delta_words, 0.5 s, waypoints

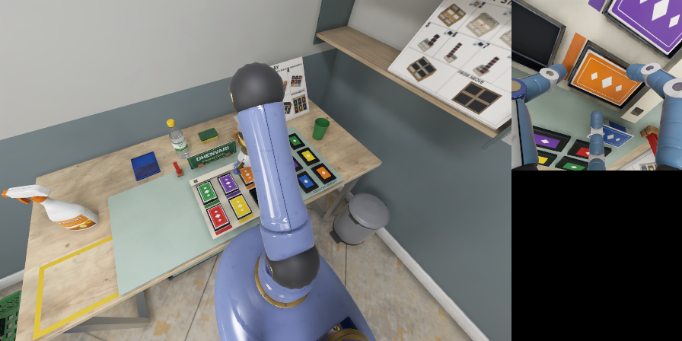R -25 717 515, 0 100 1, -47 -1 88, 77, tips 0 -46 146, 40 23 146, -40 23 146. Base. Camera 780, 0 81 59, 100 0 0

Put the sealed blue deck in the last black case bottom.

R right 57 down 2 away 117 tipaway 0 open 1t500500500i500500500m500500500
